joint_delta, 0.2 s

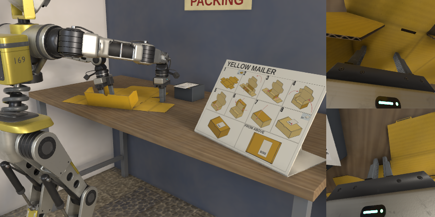R joints 77 30 -88 47 84 -79 -80, 584 -289 12, 1 -1 -100, -99 -13 0, 13. L joints 79 10 -98 82 82 -67 -9, 443 -53 16, 3 -21 -98, 99 14 0, 78. Torso joints 384. Base. Camera -802 -1037 438, 84 45 -29, 47 -88 -1

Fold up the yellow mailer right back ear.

R496488501499502502509500 L485495492483493514489500 T498 B500500500
